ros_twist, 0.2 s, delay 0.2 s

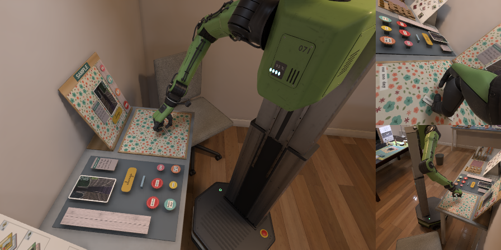R 211 -425 34, -2 3 -100, 100 -8 -3, 9, tips 17 30 106, 18 64 107, 7 43 74, -10 40 66. Base. Camera 598 181 761, -48 -53 -69, -77 64 4

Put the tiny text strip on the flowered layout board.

twist: {linear: {x: -0.017, y: -0.021, z: -0.069}, angular: {x: -0.09, y: -0.02, z: -0.14}}
gripper: {position: 0.009}
thumb: {thumb_x: 0.000, thumb_y: 0.000, thumb_z: 0.000}
index: {index_x: 0.000, index_y: 0.000, index_z: 0.000}
middle: {middle_x: 0.000, middle_y: 0.000, middle_z: 0.000}
ring: {ring_x: 0.000, ring_y: 0.000, ring_z: 0.000}
cmd_vel: {linear: {x: 0.000, y: 0.000}, angular: {z: 0.00}}
